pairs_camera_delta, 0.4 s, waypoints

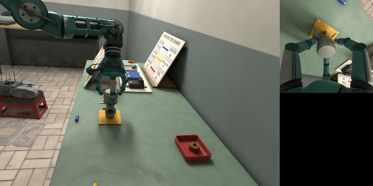R -114 6 765, -12 86 50, -19 -52 84, 66, tips 0 -42 153, 36 21 152, -36 21 153. Base. Camera 1234, 10 -91 -41

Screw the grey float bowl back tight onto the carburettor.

position x=+0 y=+0 z=+0 rotation rx=+2.2 ry=-20.4 rz=-9.7 grip=-16 thumb thumb_x=+0 thumb_y=+9 thumb_z=+0 index index_x=-8 index_y=-5 index_z=+0 middle middle_x=+6 middle_y=-4 middle_z=+0
